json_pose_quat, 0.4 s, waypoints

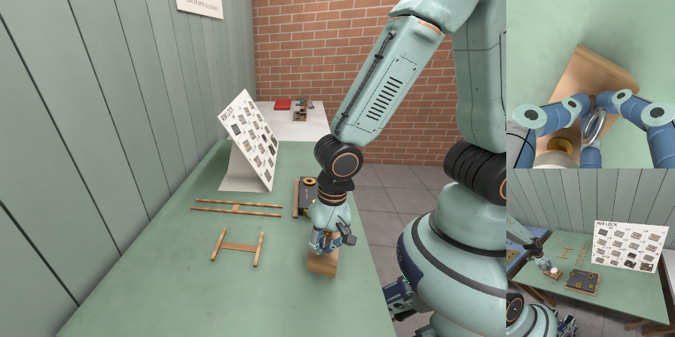R 290 77 66, 0 0 -100, 98 -17 0, 6, tips 0 -9 147, 12 7 146, -9 5 147. Base. Camera 355 498 524, 21 -85 -49, -98 -21 -6
{"arm": {"position": [0.290, 0.077, 0.066], "rotation": [0.002, -0.766, -0.643, -0.001], "gripper": 0.006, "thumb": [0.000, -0.009, 0.147], "index": [0.012, 0.007, 0.146], "middle": [-0.009, 0.005, 0.147]}, "base": [0.000, 0.000, 0.000]}

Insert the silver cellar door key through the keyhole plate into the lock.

{"arm": {"position": [0.290, 0.077, 0.067], "rotation": [0.001, -0.761, -0.648, -0.002], "gripper": 0.000, "thumb": [0.000, -0.004, 0.145], "index": [0.007, 0.004, 0.145], "middle": [-0.003, 0.002, 0.144]}}
